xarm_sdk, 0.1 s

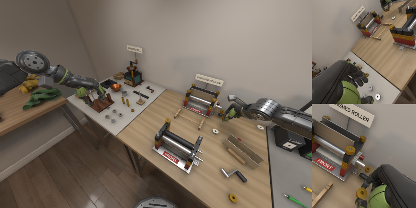R 528 -345 91, 10 23 -97, 91 -42 0, 10, tips 15 28 124, 15 63 125, 6 44 67, -10 41 60, -22 40 54. L 452 305 231, -1 0 -100, -64 77 0, 30, tips 15 -24 125, 21 -69 126, 4 -69 126, -13 -69 122, -27 -71 109. Base. Camera 106 6 551, 74 6 -67, 8 -100 0
right.set_servo_cartesian([528.1, -344.6, 90.6, -179.7, -14.9, 65.0])
right.set_gripper_position(93)
right.move_thumb(15.2, 28.1, 124.1)
right.move_index(15.1, 63.3, 125.3)
right.move_middle(6.5, 44.0, 66.9)
right.move_ring(-9.6, 41.3, 59.8)
right.move_little(-21.5, 40.0, 54.0)
left.set_servo_cartesian([451.5, 305.3, 231.4, 179.9, -0.3, -140.1])
left.set_gripper_position(263)
left.move_thumb(15.2, -24.2, 124.7)
left.move_index(21.1, -68.8, 125.6)
left.move_middle(4.1, -69.0, 125.7)
left.move_ring(-13.1, -69.3, 121.9)
left.move_little(-27.5, -71.1, 109.3)
base.move(0.0, 0.0, 0.0)

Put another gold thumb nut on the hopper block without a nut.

right.set_servo_cartesian([516.2, -330.2, 95.6, -179.7, -14.8, 72.2])
right.set_gripper_position(0)
right.move_thumb(15.4, 33.7, 122.7)
right.move_index(16.2, 58.5, 124.6)
right.move_middle(6.3, 43.9, 67.3)
right.move_ring(-9.8, 40.8, 60.5)
right.move_little(-21.0, 40.2, 54.7)
left.set_servo_cartesian([451.5, 305.3, 231.4, 179.9, -0.4, -140.1])
left.move_thumb(15.4, -23.8, 124.8)
left.move_index(21.1, -69.6, 125.6)
left.move_ring(-13.1, -68.5, 121.9)
left.move_little(-27.4, -71.3, 109.3)
